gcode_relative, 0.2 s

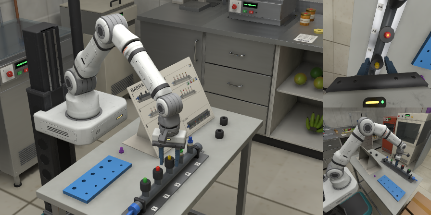R 626 -198 94, 0 1 -100, -93 -36 0, 43. Camera 1303 -1326 987, -47 75 -46, 85 53 -1

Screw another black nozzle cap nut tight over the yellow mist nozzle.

G91 G1 X0.4 Y-0.1 Z-0.1 A0.1 B0.0 C25.5 S42.8
